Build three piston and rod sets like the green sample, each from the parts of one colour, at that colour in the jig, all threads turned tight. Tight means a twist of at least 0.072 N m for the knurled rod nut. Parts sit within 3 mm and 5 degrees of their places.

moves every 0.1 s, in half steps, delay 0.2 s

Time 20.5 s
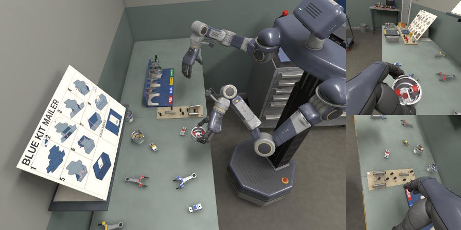C551 R514710505519597518431526433096t515488623i521606624m504606625r487607622l472604602e569695558 L512719397433574495493501600061t514493624i524416625m507416625r490457556l478458551e587730384

B500499500
B502494498
B505486496
B507477494
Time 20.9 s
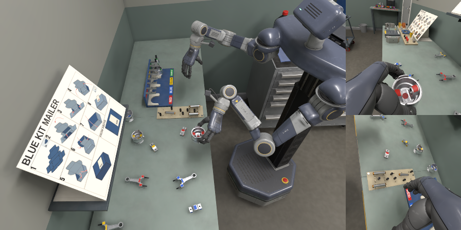C551 R514710505519597518431526433096t515488623i521606624m504606625r487607622l472604602e569695558 L511719397433574495493501600061t515493625i524416625m507416625r490457556l478458551e587730385

B510469492
B512462489
B514457487
B515451486
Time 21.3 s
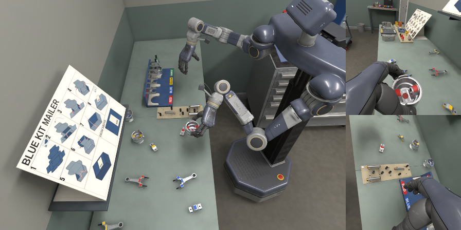C551 R508710517519597518429526434096t515488623i521606624m504606625r487607622l472604602e565695567 L503719409433574496495500600061t515493625i524416625m507416625r490457556l478458551e580730393

B517446485
B518443484
B518441483
B518439483
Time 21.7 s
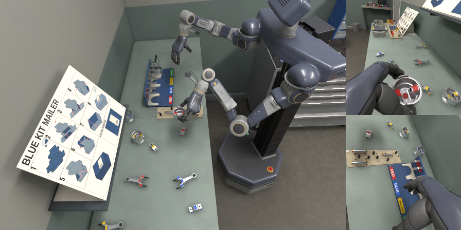C551 R499710538520597517427526437096t515488623i521606624m504606625r487607622l472604602e557695589 L490719430433574499499501600061t515493625i524416625m507416625r490457556l478458551e564730414

B519438483
L504496499 B519440483
B518442483
B517445484
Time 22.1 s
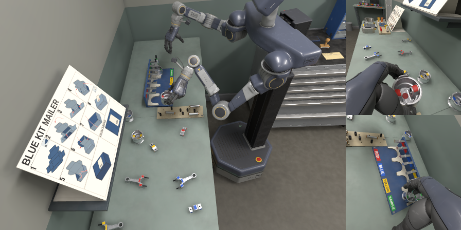C551 R488710569521597516423526441096t515488623i521606624m504606625r487607622l472604602e548695616 L473719462433574502504501600061t515493625i524416625m507416625r490457556l478458551e546730441

B516449486
B514455488
B512461489
B510468490
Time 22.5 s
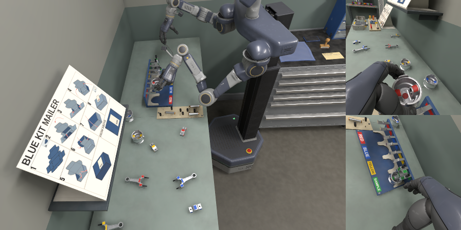C551 R477710601521597514420526445096t515488623i521606624m504606625r487607622l472604602e541695641 L457719494433574506509501600061t515493625i524416625m507416625r490457556l478458551e531730466

B508475493
B506483495
B503491498
hold
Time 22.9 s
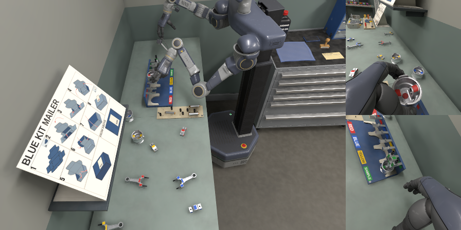C551 R473710616522597514419526447096t515488623i521606624m504606625r487607622l472604602e537695656 L450719510433574507512501599061t515493625i524416625m507416625r490457556l478458551e522730482

hold
hold
hold
hold
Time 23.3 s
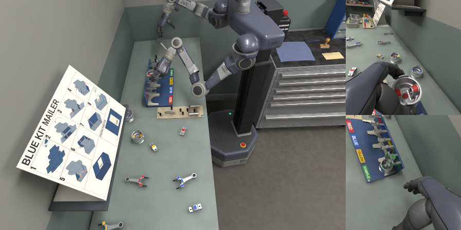C551 R473709617522597514419526447096t515488623i521606624m504606625r487607622l472604602e537695659 L450719510433574508512501599061t515493625i524416625m507416625r490457556l478458551e521730484

hold
hold
hold
hold
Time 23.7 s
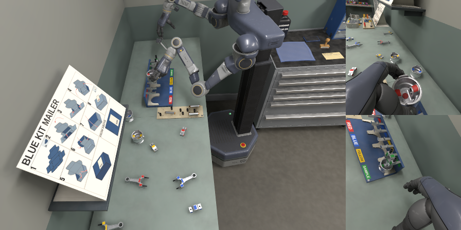C551 R473710617522597514419526448096t515488623i521606624m504606625r487607622l472604602e537695659 L449719511433574508512501599061t515493625i524416625m507416625r490457556l478458551e521730485

hold
L526516493500498500500e524526509
L552536489e553552515
L573558487500496500500e576566508
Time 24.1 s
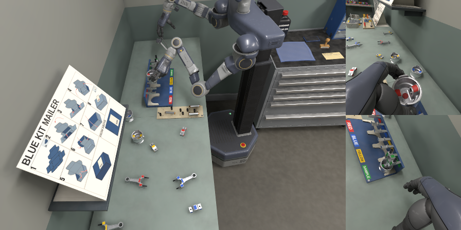C551 R473710617522597514419526447096t515488623i521606624m504606625r487607622l472604602e537695659 L450719511433574507512501599061t516493625i524416625m507416625r490457556l478458551e521730485

L584574480502492499500e595570502
L575590477502492499500e606566497
L554598474502492499500
L514598477502492499500
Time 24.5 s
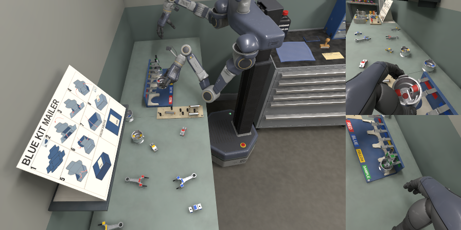C551 R473710617522597514419526448096t515488623i521606624m504606625r487607622l472604602e537695659 L465734507434574505508500600061t516493625i524416625m507416625r490457556l478458551e537744486

L477586483502492499500
L458560489
L458534494
L475512498
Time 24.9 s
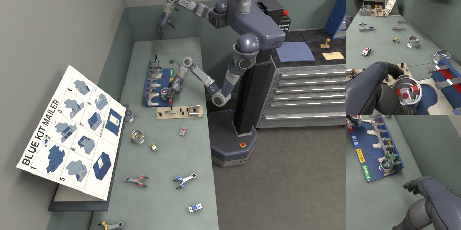C551 R473710617522597514419526448096t515488623i521606624m504606625r487607622l472604602e537695659 L467752503434575502503499600061t516493625i524416625m507416625r490457556l478458551e553751484

hold
hold
hold
L487502498
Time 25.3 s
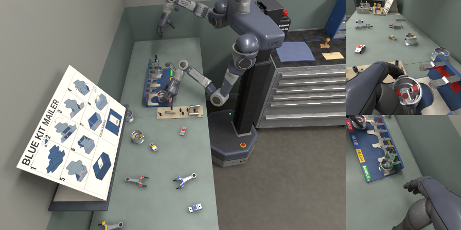C551 R473710617522597514419526447096t515488623i521606624m504606625r487607622l472604602e537695659 L461757503434575502502499600061t516493625i524416625m507416625r490457556l478458551e551750485

L472508498
L466508501497500500500
L466506501
L470502499
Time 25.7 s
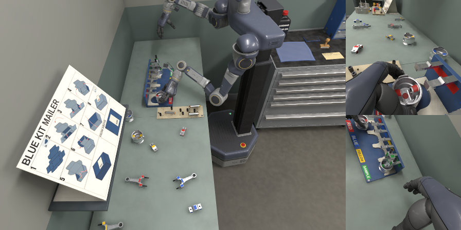C551 R473710617522597514419526448096t515488623i521606624m504606625r487607622l472604602e537695659 L457758503434575502502500600061t516493625i524416625m507416625r490457556l478458551e549750485

L476500500
L480500499
L486500499
L493498498
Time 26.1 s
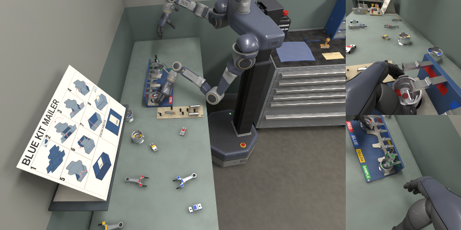C551 R473710617522597514419526447096t515488623i521606624m504606625r487607622l472604602e537695659 L450759503434575501502501600061t516493625i524416625m507416625r490457556l478458551e544747486

hold
L503498497
hold
L503500497t502476497i499512499m499511498
Lt501492500i500504500m500504500
Lt500501500i500499500m500499500
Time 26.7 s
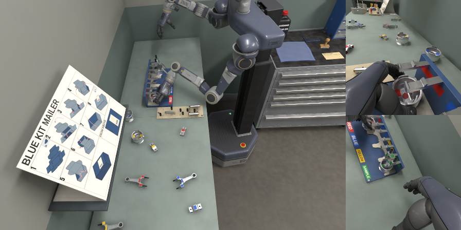C551 R473710617522597514419526447096t515488623i521606624m504606625r487607622l472604602e537695659 L448760503434575501502500600061t516493625i524417625m507416625r490457556l478458551e542747486

Lt500502500i500498500m500498500
Lt500502500i500496500m500496500
Lt500503500i500496500m500496500
Lt500506500i500492500m500493500r500502504l501502503
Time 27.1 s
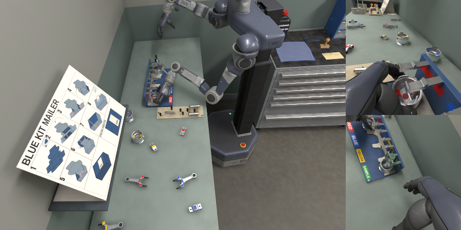C551 R473710617522597514419526447096t515488623i521606624m504606625r487607622l472604602e537695659 L448760503434575501502501600066t516496625i524415625m506415626r490457556l478458551e542747486

Lt500504500m500494500r500501504l501503505
Lt500501500r500502507l500501503
Lr500500504l501502503
Lr500500504l501501504
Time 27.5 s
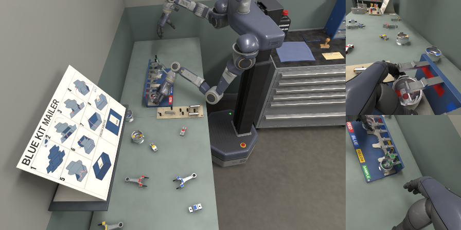C551 R473710617522597514419526447096t515488623i521606624m504606625r487607622l472604602e537695659 L448760503434575501502500600078t515501625i524407626m506408626r490459559l478460553e542747486

Lr500500502
Lr500500502
Lr500500502l500500501
Ll500500501
L504496499r500501501
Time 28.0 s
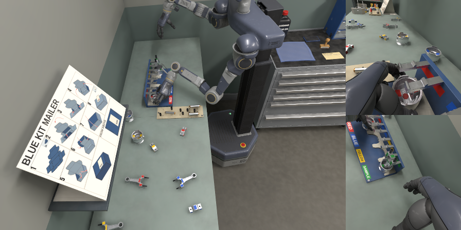C551 R473710617522597514419526447096t515488623i521606624m504606625r487607622l472604602e537695659 L448760503434575501502500600078t515500625i524406625m506407626r490459565l479461559e542747486

L523490499
L544480496
L556470485501506502500
L553466467501514502500
L514468434502528499500
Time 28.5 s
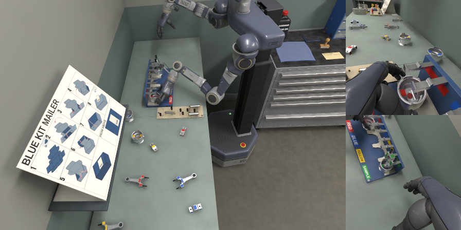C551 R473710617522597514419526447096t515488623i521606624m504606625r487607622l472604602e537695659 L453758503434575501502500600078t515500625i524406625m506407626r490460566l479461559e545748486

L471474409502542499500
L445478397500548500500
L437480398500548503500e500496460
L428484406500546503500
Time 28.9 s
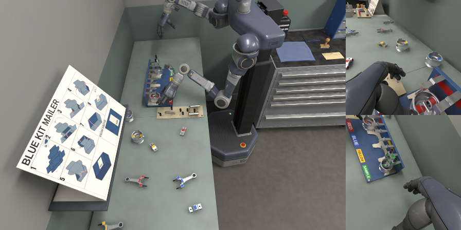C551 R473710617522597514419526448096t515488623i521606624m504606625r487607622l472604602e537695659 L456751491436576516523499597078t515500625i524406625m506407626r490460566l479461559e556752480

L419488414500542503500
L409490423500536503500
L402494434501530502500
L397498449501524502500
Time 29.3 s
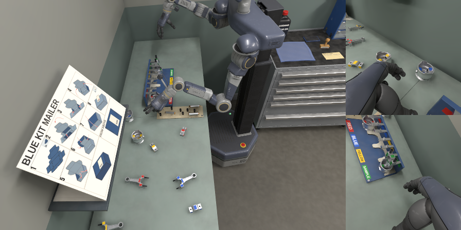C551 R473710617522597514419526448096t515488623i521606624m504606625r487607622l472604602e537695659 L440748472445575536555500584078t515500625i524406625m506407626r490460566l479461559e552749471

L400502465501518502500
L426514491
L455524510500502500500
L479518513
